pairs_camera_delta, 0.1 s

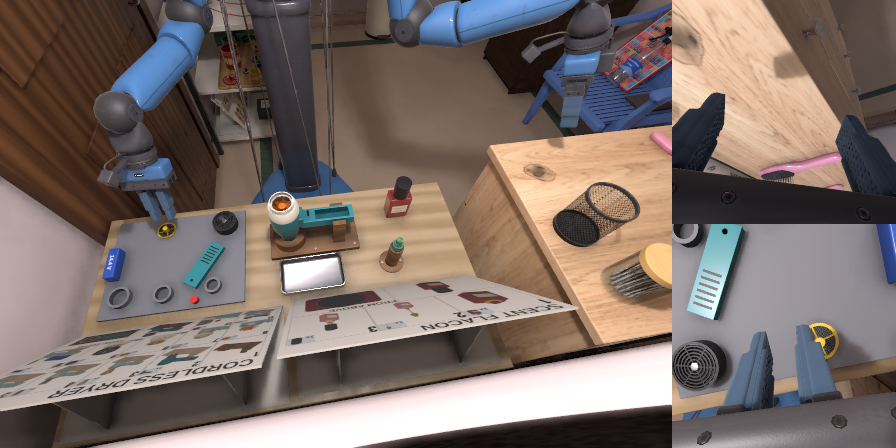R -397 -25 687, 3 82 58, -100 8 -5, 22. L 509 -251 639, 37 64 68, 53 -74 42, 94. Base. Camera 1461, 1 -51 -86

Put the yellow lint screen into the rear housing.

R: position x=-29 y=+13 z=+25 rotation rx=+0.3 ry=+1.6 rz=+3.6 | L: position x=+0 y=+0 z=+0 | base forward=+0 left=+0 turn_left=+0.0
